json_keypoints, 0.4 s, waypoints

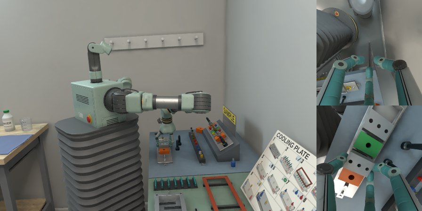R 343 -189 906, 12 14 -98, 77 -64 0, 42, tips 0 -61 150, 10 9 147, -10 9 147. L 379 261 984, 0 0 -100, 39 92 0, 23, tips 0 20 147, 17 -10 147, -17 -10 146. Base. Camera -593 -1238 1502, 62 74 -25, 76 -65 -6
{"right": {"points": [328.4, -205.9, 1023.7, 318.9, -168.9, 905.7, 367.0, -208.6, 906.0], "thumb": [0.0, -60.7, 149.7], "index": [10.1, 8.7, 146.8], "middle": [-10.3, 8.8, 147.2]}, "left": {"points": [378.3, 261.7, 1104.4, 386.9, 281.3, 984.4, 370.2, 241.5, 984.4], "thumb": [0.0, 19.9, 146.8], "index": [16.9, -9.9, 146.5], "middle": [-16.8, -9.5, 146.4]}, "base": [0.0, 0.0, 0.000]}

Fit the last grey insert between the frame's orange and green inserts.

{"right": {"points": [327.3, -205.8, 1014.6, 323.4, -173.6, 896.7, 360.2, -203.8, 896.8], "thumb": [0.0, -48.5, 150.3], "index": [7.4, 0.8, 144.1], "middle": [-8.3, 1.9, 145.1]}, "left": {"points": [378.2, 261.7, 1104.4, 387.0, 281.5, 984.4, 370.1, 241.2, 984.5], "thumb": [0.0, 19.4, 146.1], "index": [17.4, -9.8, 147.1], "middle": [-17.6, -10.3, 147.0]}}
